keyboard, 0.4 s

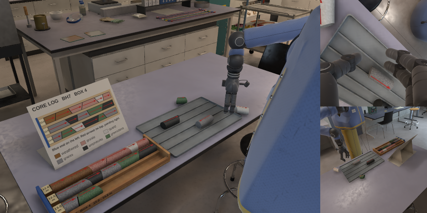R 365 746 1256, -1 100 0, -19 0 -98, 48, tips 0 -36 177, 15 34 178, -15 34 178. Base. Camera 857, 0 51 86, 100 0 0

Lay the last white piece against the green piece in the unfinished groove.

> d80 f5 w67 e7 x1
